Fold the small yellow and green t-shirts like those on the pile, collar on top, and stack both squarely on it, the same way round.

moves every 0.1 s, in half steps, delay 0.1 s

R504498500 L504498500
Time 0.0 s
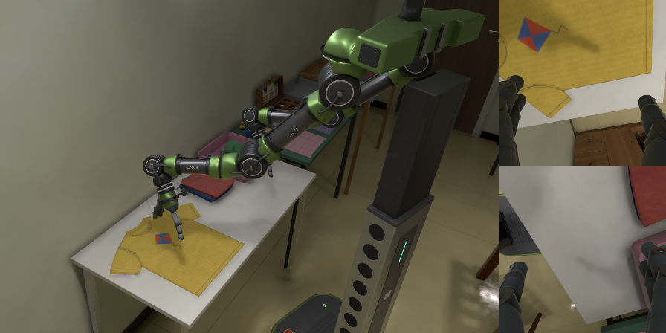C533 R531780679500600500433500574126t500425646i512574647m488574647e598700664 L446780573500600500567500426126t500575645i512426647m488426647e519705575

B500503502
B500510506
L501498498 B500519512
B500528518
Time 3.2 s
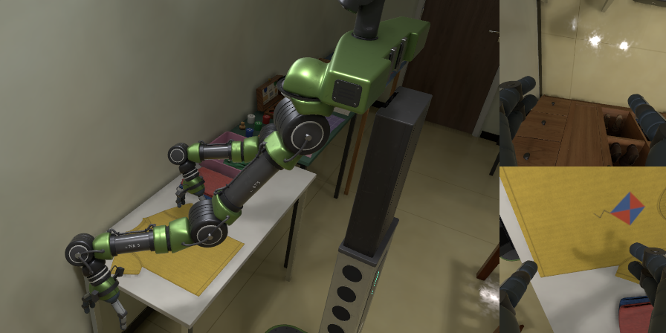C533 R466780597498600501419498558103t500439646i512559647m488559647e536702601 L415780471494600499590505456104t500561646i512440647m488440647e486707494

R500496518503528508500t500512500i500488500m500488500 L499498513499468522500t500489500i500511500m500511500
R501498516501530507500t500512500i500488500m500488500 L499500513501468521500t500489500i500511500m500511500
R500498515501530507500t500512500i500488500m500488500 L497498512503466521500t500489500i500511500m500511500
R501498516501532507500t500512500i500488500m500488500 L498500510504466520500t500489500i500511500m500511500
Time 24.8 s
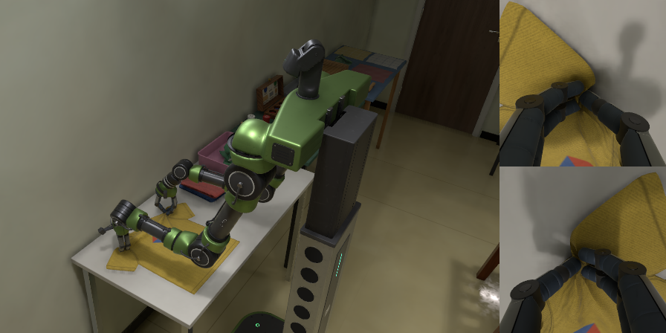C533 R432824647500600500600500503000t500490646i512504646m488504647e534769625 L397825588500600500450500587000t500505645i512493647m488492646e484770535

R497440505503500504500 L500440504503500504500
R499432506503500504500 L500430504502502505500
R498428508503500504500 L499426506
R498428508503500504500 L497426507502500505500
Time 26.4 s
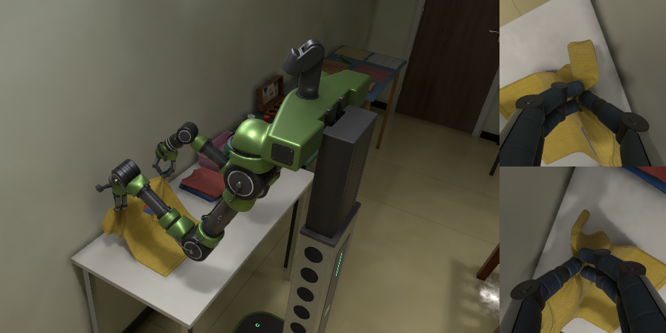C533 R429778654486599508599514504000t500491645i512504646m488503647e529766628 L395778595486599508453486587000t500505645i512493647m488492646e478767539

R501428516507498510500 L501428516507502510500
R501426516507498510500 L501426516506500511500
R503426517507498510500 L501426516506500511500
R502428519507500512500 L503428517506500511500
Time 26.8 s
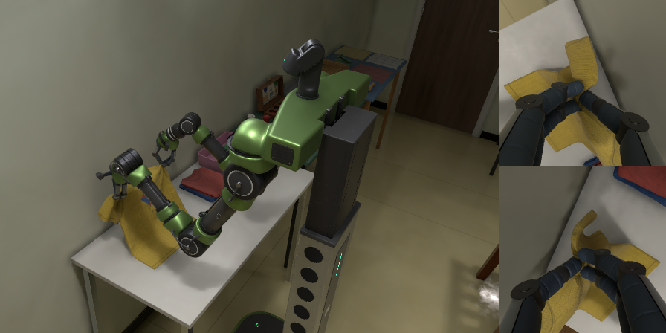C533 R429766657480597512598520505000t500491645i512504646m488503646e526764629 L395765598480597512454480587000t500505645i512493647m488492646e475765542

R502428519507500512500 L502428519507500512500
R502428519507500512500 L502428519507502512500
R502428519507498512500 L502428519507502512500
R502428519507498512500 L502426519507502512500
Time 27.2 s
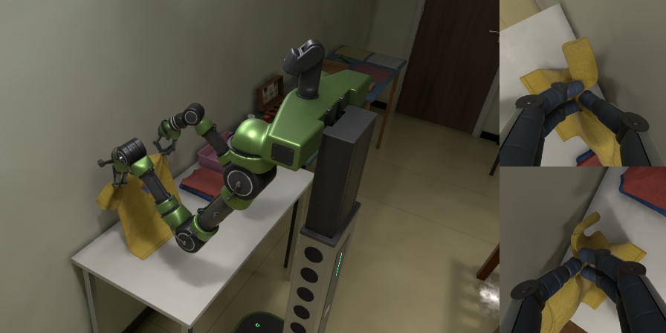C533 R429754660473595516596526506000t500491645i512504646m488503646e523762631 L395754601474595516456474586000t500505645i512493647m488492646e473763545

R501428521507498512500 L501428521507500514500
R503428521509500513500 L501428521508500515500
R505428522509500513500 L501430521508500515500
R505430522509500513500 L503430521508502515500
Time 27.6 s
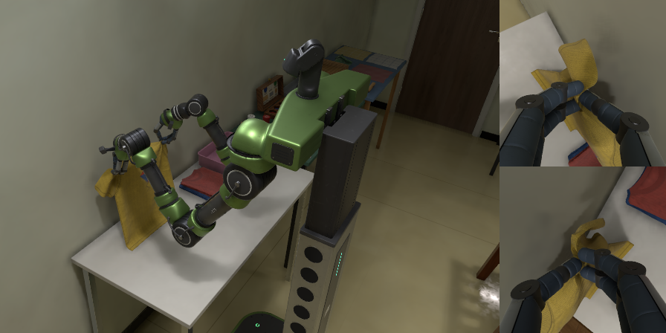C533 R429742664466592520594533509000t500491645i512504646m488503646e520760634 L394742605466592520459467585000t500505645i512493647m488492646e470761548

R504434520509498513500 L503434521508502515500
R502442519507498512500 L502442519507500512500
R504454515507498510500 L502454514507500510500
R504466511505500509500 L502466510504500506500
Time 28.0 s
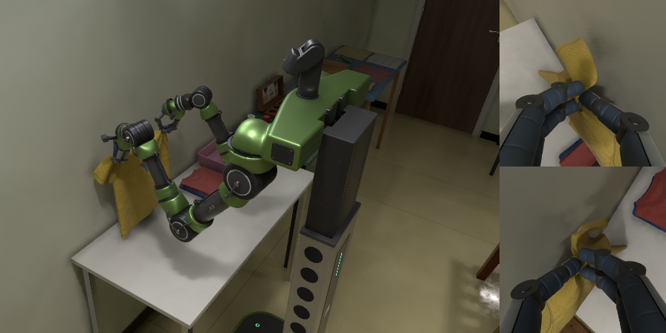C533 R429731667459588524591539511000t500491645i512504646m488503646e517757636 L394731608459588524462460583000t500505645i512493647m488492646e467758551

R504478506 L504480506502500505500
hold
hold
hold
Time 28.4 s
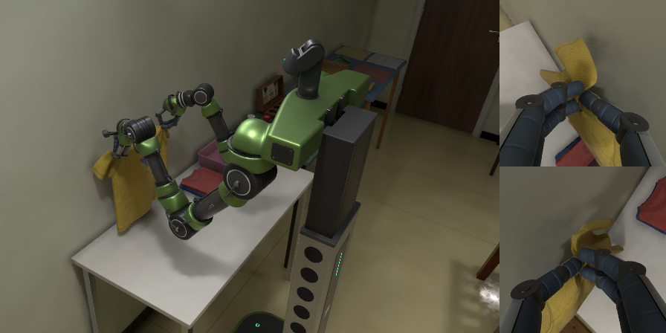C533 R429728669457586526590542512000t500491645i512504646m488503646e516757637 L394728610457587525463458583000t500505645i512493647m488492646e466757553

L501498498
hold
hold
hold
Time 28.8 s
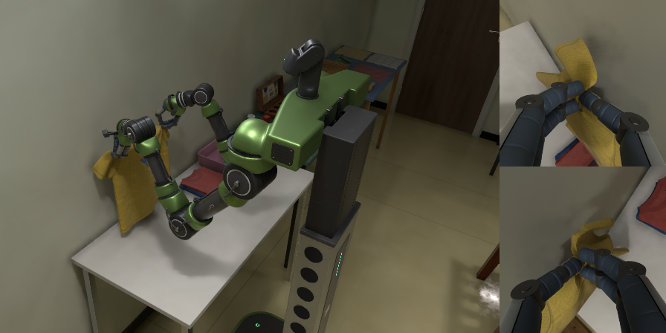C533 R429728669457586526590542512000t500491645i512504646m488503646e516757637 L394728610457587525464458583000t500505645i512493647m488492646e466757553

hold
L502498496
hold
hold
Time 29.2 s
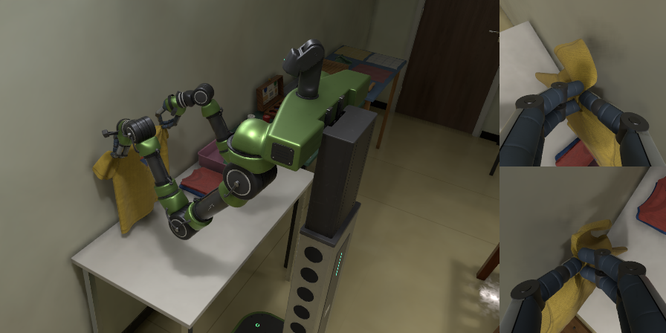C533 R429728669457586526590542512000t500491645i512504646m488503646e516757637 L394728610457587525464458583000t500505645i512493647m488492646e466757553

hold
hold
hold
hold
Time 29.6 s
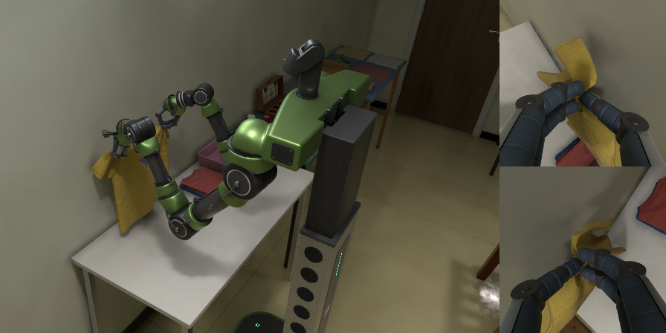C533 R429728669457586526590542512000t500491645i512504646m488503646e516757637 L394728609457587525464458583000t500505645i512493647m488492646e466757553

hold
hold
hold
hold
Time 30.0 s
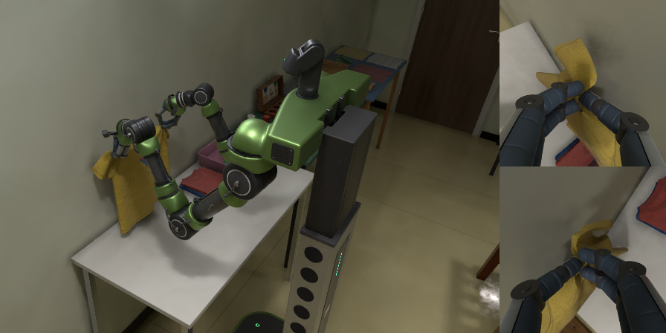C533 R429728669457586526590542512000t500491645i512504646m488503646e516757637 L394728609457587525464458583000t500505645i512493647m488492646e466757553

hold
hold
hold
hold
